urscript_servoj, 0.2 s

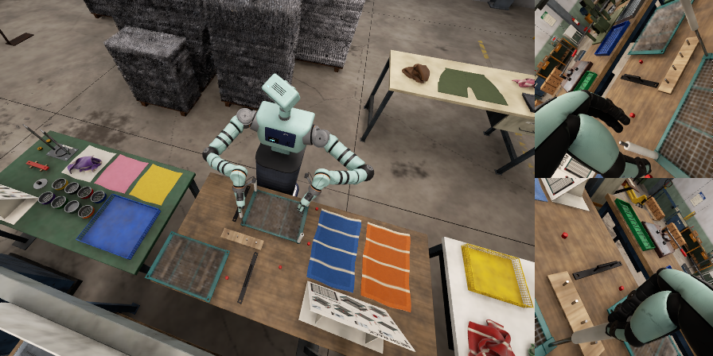R joints 71 38 -45 99 82 -104 74, 555 -68 1053, 3 -5 -100, 93 36 1, 3, tips 12 28 105, 17 37 104, 3 49 106. L joints 49 76 -26 127 99 -92 67, 449 240 1073, 0 0 -100, -94 33 0, 46, tips 12 -10 105, 18 -69 105, 3 -68 105. Torso joints 273. Base. Camera 976 190 2125, -51 -15 -85, -31 95 2
servoj([1.2465, 0.6681, -0.7779, 1.7322, 1.4241, -1.8182, 1.2880]) # right
rq_move(247) # right
set_thumb([0.012, 0.028, 0.105]) # right
set_index([0.017, 0.037, 0.104]) # right
set_middle([0.003, 0.049, 0.106]) # right
servoj([0.8579, 1.3270, -0.4514, 2.2172, 1.7201, -1.6128, 1.1707]) # left
rq_move(111) # left
set_thumb([0.012, -0.010, 0.105]) # left
set_index([0.018, -0.069, 0.105]) # left
set_middle([0.003, -0.068, 0.105]) # left
set_torso([0.273])
set_base([0.000, 0.000, 0.0000])

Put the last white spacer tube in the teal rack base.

servoj([1.2327, 0.6499, -0.7913, 1.6914, 1.4153, -1.8003, 1.2590]) # right
rq_move(255) # right
set_thumb([0.010, 0.036, 0.102]) # right
set_index([0.017, 0.036, 0.103]) # right
set_middle([0.004, 0.041, 0.102]) # right
rq_move(109) # left
set_middle([0.003, -0.069, 0.105]) # left
set_base([0.000, 0.000, 0.0002])
